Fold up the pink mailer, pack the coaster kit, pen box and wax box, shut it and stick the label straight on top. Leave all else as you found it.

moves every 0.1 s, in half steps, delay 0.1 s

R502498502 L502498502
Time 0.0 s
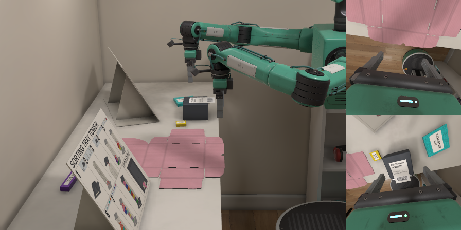C520 R515662819500600501511499599110e579629884 L538661701500600500511500599110e602621635

R502496502 L502496502
R502488502e498492496 L502488502e496492502
R502480502e498482498 L504478500e498480502
R504470500e498474498 L504470500e498472502
R504464502e498468498 L504464502e496466504
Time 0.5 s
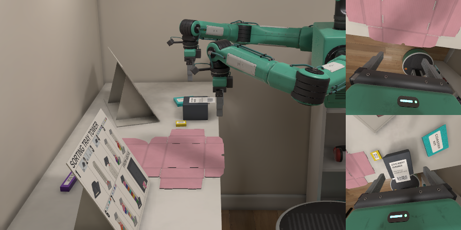C520 R515660819500600501511499599110e579626884 L537659701500600500511500599110e602619635

R502454502e498460496 L502454502e494460503
R502448502e498454496 L502446502e494454503
R504444500e498450496 L502444502e496452504
R504452502e498458496 L502452502e496458504
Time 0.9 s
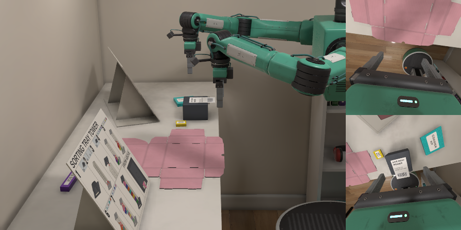C520 R515651819500600501511499599110e579618884 L538650701500600500511500599110e602611635

R502462502e498466496 L502462502e496468502
R502464502e498466496 L502462502e496464502
R502458500e498460496 L502456502e496458502
R504454502e498458496 L504454502e496456502
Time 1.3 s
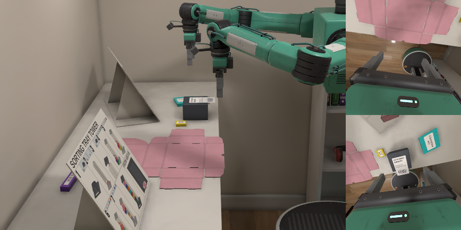C520 R515642819500600501511499599110e579609884 L537641701500600500511500599110e601602635

R504452502e498456496 L504452502e496454502
R504452502e498454496 L504452500e496454504
R502460502e498460496 L502458502e496458502
R502458502e498460496 L502458502e494458503
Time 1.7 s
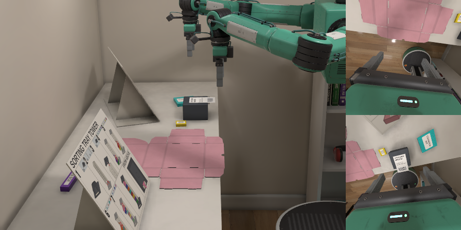C520 R515633819500600501511499599110e579600884 L538631701500600500511500599110e602593635

R502454502e498458496 L502454502e494454503
R504448502e498454496 L504448502e496454504
R504456502e498460496 L504454502e496460504
R504464502e498466496 L502462502e496466502
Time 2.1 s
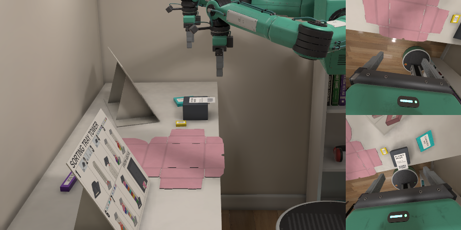C520 R515623819500600501511499599110e579591884 L538622701500600500511500599110e602583635

R502462502e498464496 L502462502e494464503
R502456502e498460496 L502456502e496460502
R502454502e498458496 L504454502e496456504
R504460500e498462496 L504458502e496460504
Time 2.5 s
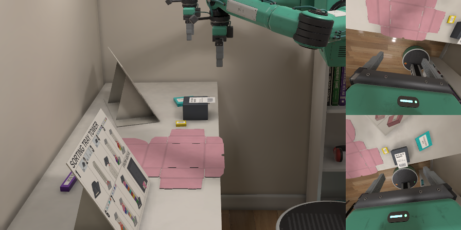C520 R515615819500600501511499599110e579582884 L537614701500600500511500599110e601575635

R504464502e498466496 L504462502e496464504
R504468502e498470496 L502468502e496470502
R502468502e498470496 L502468502e496468502
R502460502e498464496 L502460502e494464503
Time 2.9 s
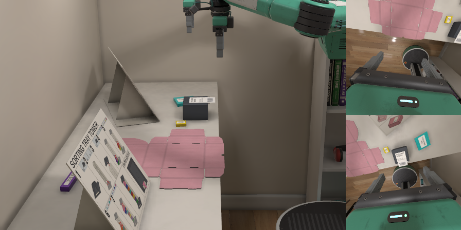C520 R515608819500600501511499599110e579575884 L538606701500600500511500599110e602568635

R504456502e498460496 L504454502e496458504
R504460502e498464496 L504460502e496462504
R504468502e498470496 L504466502e496470502
R502470502e498468496 L502468502e496468502
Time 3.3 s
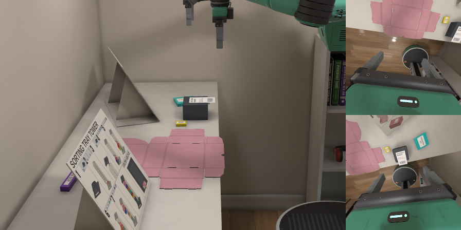C520 R515600819500600501511499599110e579567884 L538598701500600500511500599110e602559635

R502472500e498470496 L502472500e496466502
R504478502e498476496 L504478502e496472502
R504488502 L504486502
hold
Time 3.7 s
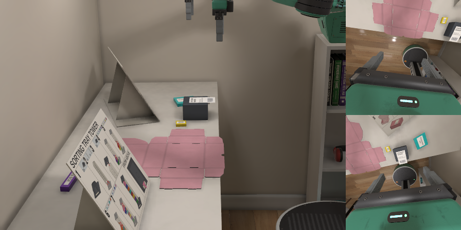C520 R515594819500600501511499599110e579560884 L538593701500600500511500599110e602553635

hold
hold
hold
hold
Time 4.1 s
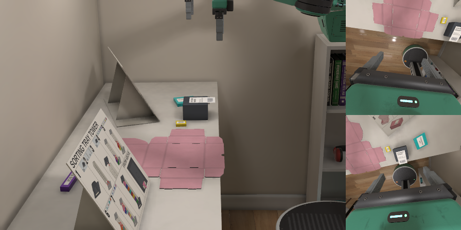C520 R515594819500600501511499599110e579560884 L537593701500600500511500599110e602553635

B502502502
B507508507
B514516514
B521525521
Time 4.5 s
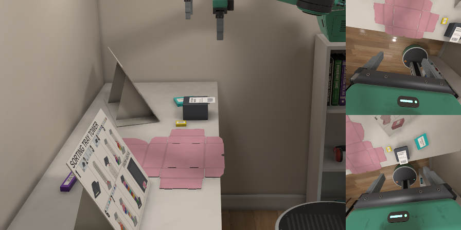C520 R513594816500600500510500599110e577560882 L537592699499600500509500600110e602553633

B527533527
B532540533
B537545538
B540550542
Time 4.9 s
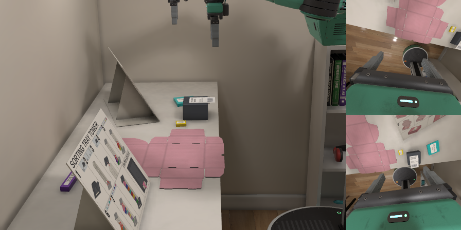C520 R497594788500600500502500600110e558560862 L530593673500600500501500600110e601553616

B542553544
B543554545
R504496498 B543554545
L504498502 B542553545
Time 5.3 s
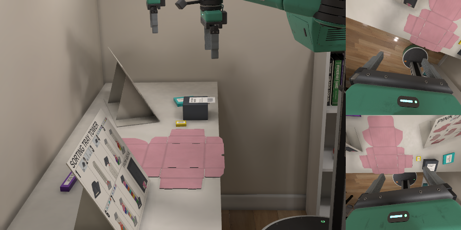C520 R477594743500600501489499599110e529560826 L526593633500600500488500599110e603553587

B540550542
B537545539
B533540534
B528534529
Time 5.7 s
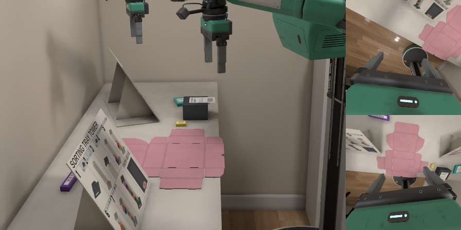C520 R465594699500600501477499597110e505560787 L526593596500600500476499597110e609553559

B522527523
B515519516
B508510508
hold
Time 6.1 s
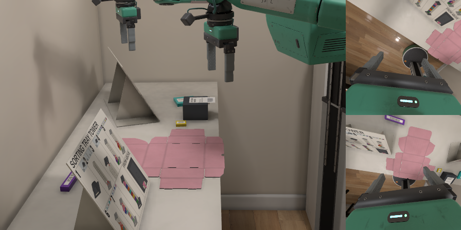C520 R460594677500600501471499596110e494560765 L528593578500600500470499595110e613553544

hold
hold
hold
hold
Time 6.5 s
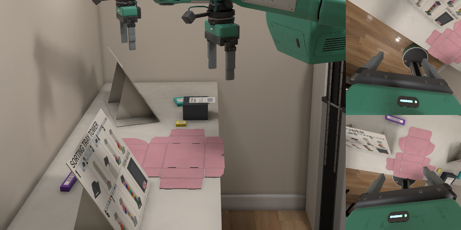C520 R461594679500600500471500596110e493560763 L528592580500600500470500595110e613553543

hold
hold
hold
hold
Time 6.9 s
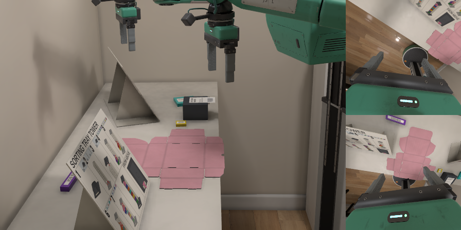C520 R461594677500600501471499596110e493560762 L528593578500600500470500595110e613553543

hold
hold
L500502502
L497510506498504500500
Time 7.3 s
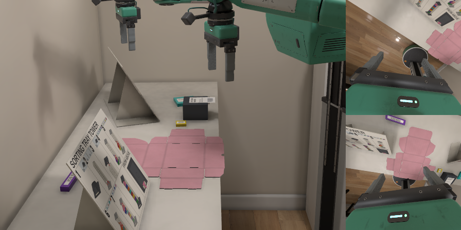C520 R461594678500600501471499596110e493560763 L528593578500600500470500595110e613553543

L495522510496510500500
L491534513496516502500
L486548519494520501500e478522502
L484562523492524501500e474532502
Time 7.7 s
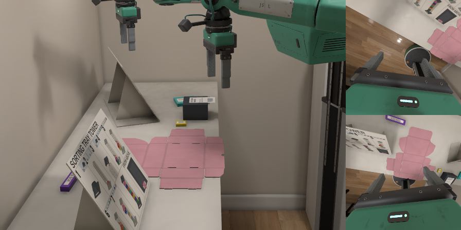C520 R461594678500600501471499596110e493560763 L526599580499600498478502598110e612554543

L483572529492530503500e467538505
L485582535494536503500e469540505
Re499504494 L486592543494542503500e467548507
L489598551494546503500e467552509
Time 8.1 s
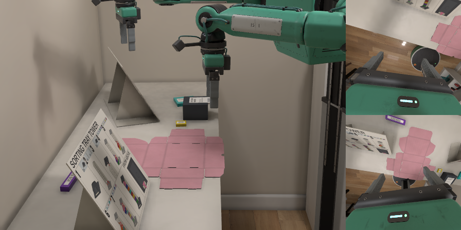C520 R461594678500600501471499596110e493560763 L522615586497600493501507600110e606561544

L493602560493550505500e469560511
L498608568495552508500e470572515
L505606579497556508500e474574518
L512606587499558508500e478578520
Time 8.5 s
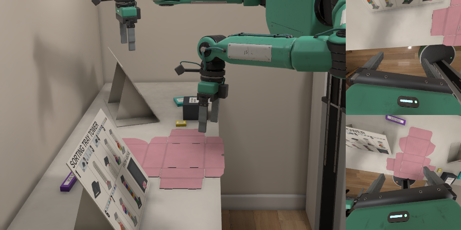C520 R461594678500600501471499596110e493561763 L520638598490599491537512592110e600574546

L517600596503558510500e486578521
L525594605505558512500e494584524
L532586607507556513500e502586526
L538576612509556515500e505584529
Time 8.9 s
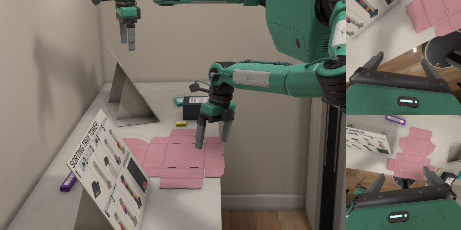C520 R461594678500600501471499596110e493560763 L524659618480598499571515569110e598590550

L542564612511552515500e509580531
L544552610511548517500e515576532
L545542606511544517500e517570532
L545532598511540517500e523564530
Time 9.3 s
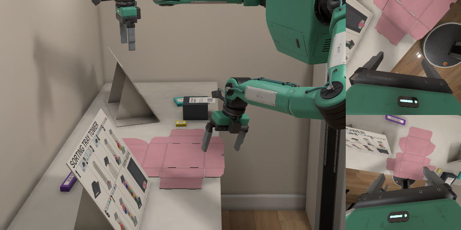C520 R461594678500600501471499596110e493561762 L533673641472595515590520539110e600607557

L544522592511536517500e526558528
L541514582511530515500e524550526
L536508570511524513500e522542522
L531504557509520513500e520534518
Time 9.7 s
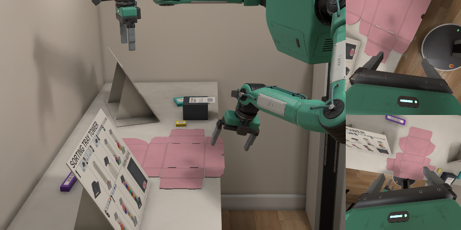C520 R461594678500600501471499596110e493560762 L541678660467590529594529518110e605620563

L524500544507516511500e517524516
L519498532503512506500e511516511
L512498519502506504500
hold
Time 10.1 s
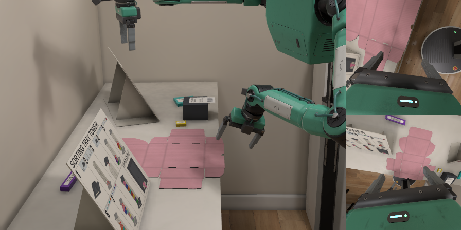C520 R461594678500600501471499596110e493560762 L546678668465586536594534509110e609626566

hold
hold
hold
L502498502
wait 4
R504500498498502500500
R509504491494504497500
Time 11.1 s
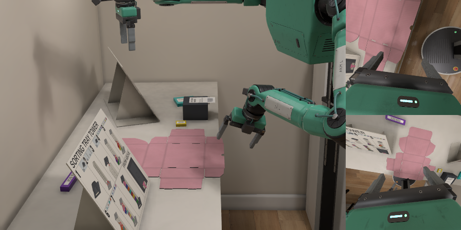C520 R461594678500600501471499596110e493560762 L546678668465586536593535509110e609626567

R514508481488506495500e500510498
R521512472483508492500e500512502
R525514464479512488500e500514502
R530514455475516486500e500524498
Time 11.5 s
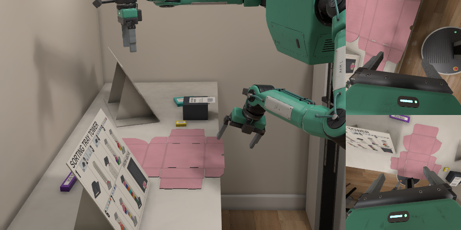C520 R463596674503600493475508597110e493562763 L546678668465586536593535509110e609627567

R537514447472518481500e500528498
R544512440466522477500e502536504
R546506436465528471500e502538502
R550498432461532464500e503544506
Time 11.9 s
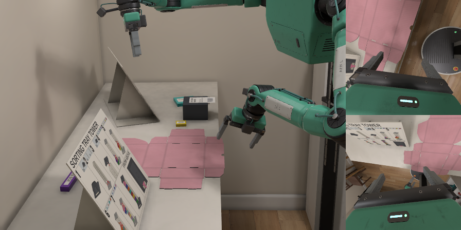C520 R470599662513595472490529595110e493568764 L546678668465586536593535509110e609626567

R555488429460534456500e504542504
R553478428458538450500e505548507
R551466430459542442500e507552507
R544456436460544434500e511558511
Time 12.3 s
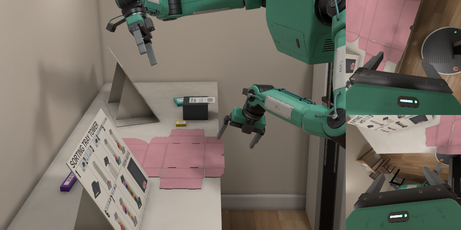C520 R480597647529576442525552581110e494576765 L546678668465586536593535509110e609626567

R533444443461546426500e513556513
R520436452461546416500e515560513
R505430464462546408500e517562514
R488430477463544400500e521564514
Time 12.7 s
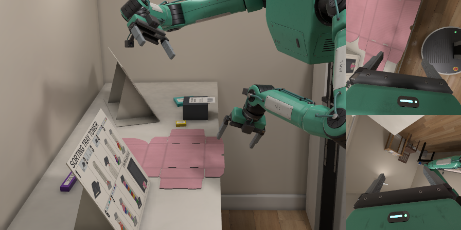C520 R487587634535538414575544550110e497587768 L546678668465586536593535509110e609626567

R471434491463544394500
R451444506466542388500
R434458522466540382500 L504498502
R419478535465538378500
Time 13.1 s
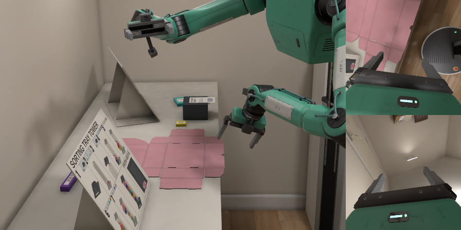C520 R481574631516493401597483517110e501600772 L546678668465586536593535509110e609626567

R411502548463536376500
R408528558461534376500
R407556568461536376500
R417582577463536378500e540558520
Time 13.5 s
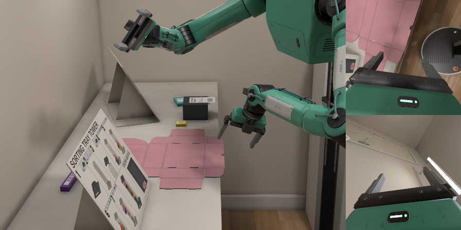C520 R463573640472472408551415510110e508612776 L546678669465586536593535509110e609626567

R430606582463536380500e538550524
R448626588462540382500e540550522
R470640588464542386500e542548520
R494648588468544391500e544544520
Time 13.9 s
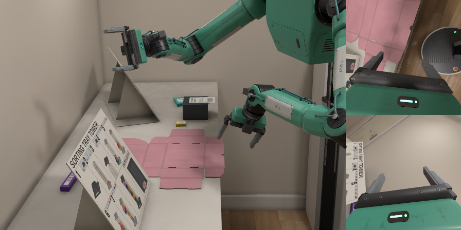C520 R447595657432493427473410534110e516623782 L546678669465586536593535509110e609626567

R516654588471546395500e544540520
R538652588475548401500e542536520 L502500500
R559644586480550408500e540532520
R575636583486550412500e539530518
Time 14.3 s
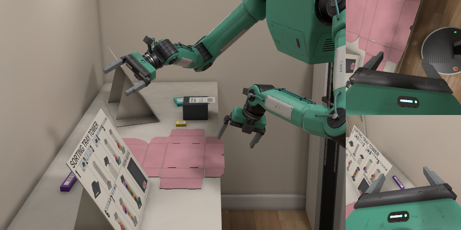C520 R449626675423537448437459566110e526632787 L546678668465586536593535509110e609626567

R587622580491548419500e539526518
R595608577497546425500e537524517
R602592573502544432500e535520515
R602576570506540438500e533518513
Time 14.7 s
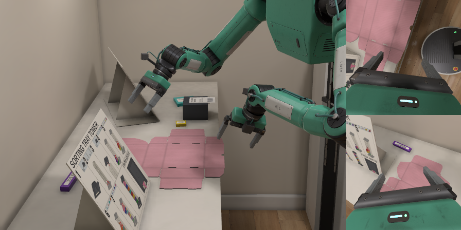C520 R466653692442575468452501588110e535638791 L546678668465586536593535509110e609626566

R601560565509538445500e531516513
R597550561510534451500e527514512
R587538554512530457500e523512510
R578526549513526463500e521510508
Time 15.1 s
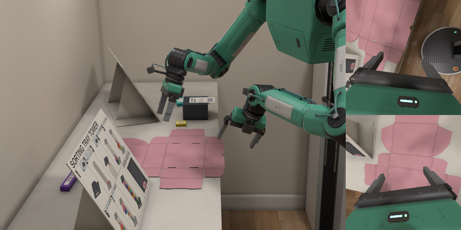C520 R487667705471594484481511598110e542641795 L546678668465586536593535509110e609626566

R570518543513522469500e519508508
R559512535510516475500e515508507
R549508531510514481500e512506505
R536504523509510485500
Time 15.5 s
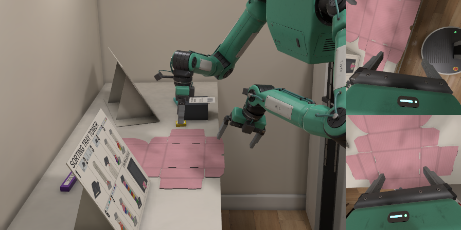C520 R502672714492600495499505600110e547643797 L546678668465586536593535509110e609626566

R525502516507506489500
R515500509503504494500
hold
hold
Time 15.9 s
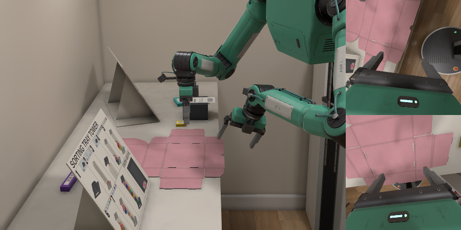C520 R507673718500600500505500600110e548644798 L546678668465586536593535509110e609626566

hold
hold
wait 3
R495554471500500500470e481494488 L517500508498502522460
R487610443500502500500e483506464 L533500515494504546460
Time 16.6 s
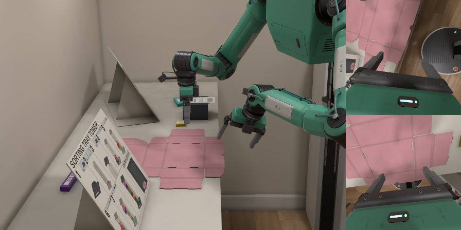C520 R507674718500600500506500600110e548644798 L546678669463586536593536509110e609626566

R487620441 L537502515491504555460
R492600451 L531504515491502555460
R495576471 L523508516493504556470
R499556490 L517512516493504558500
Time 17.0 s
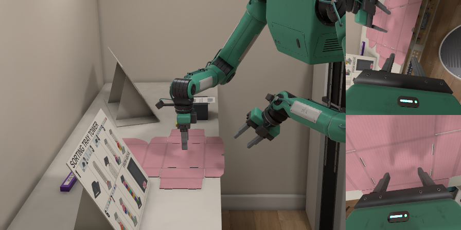C520 R505697706501600500506500600080e547647790 L553679672434568533573569503041e626633569

R500536500500502502500 L509516513491504557500
R502524500 L503520514493502556500e567526540
R502512500500500500500 L497538512497500552500e540528542
L493556509499500550500e514532543
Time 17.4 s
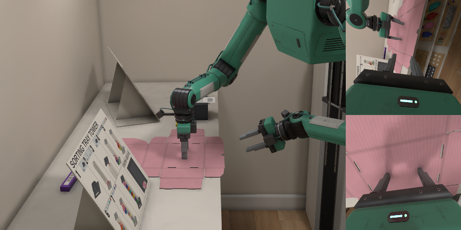C520 R504704706500600500507500600079e549648788 L554684675414538533540592498040e643638576

R512506501 L487578509501500550500e485542551
R528506499 L483600509503500551500e454552566
R544506498 L487586511504502543500
R552506501502500498500 L495540508
